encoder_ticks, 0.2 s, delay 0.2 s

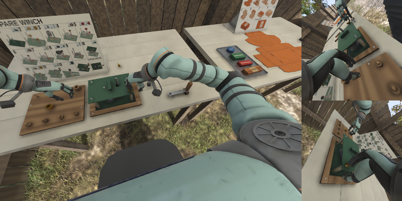R joints 56 47 -43 130 82 -86 46, 411 -42 124, 11 5 -99, 50 86 10, 31, tips 12 17 104, 19 60 105, 5 62 105. L joints 43 73 -33 101 127 -79 -24, 472 275 87, 0 0 -100, -27 96 0, 26, tips 13 -20 105, 20 -59 106, 5 -59 106. Torso joints 241. Base. Camera 129 -22 499, 47 -17 -87, -28 -96 4
2690,2585,1558,3524,2982,1067,2571,31,12,17,104,19,60,105,5,62,105,2540,2874,1678,3200,3497,1144,1777,26,13,-20,105,20,-59,106,5,-59,106,241,0,0,2048

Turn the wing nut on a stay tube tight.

2698,2539,1526,3484,2942,1075,2568,32,12,18,104,20,62,106,5,62,105,2541,2874,1677,3200,3496,1144,1778,26,13,-20,105,20,-59,106,5,-59,106,241,0,0,2048
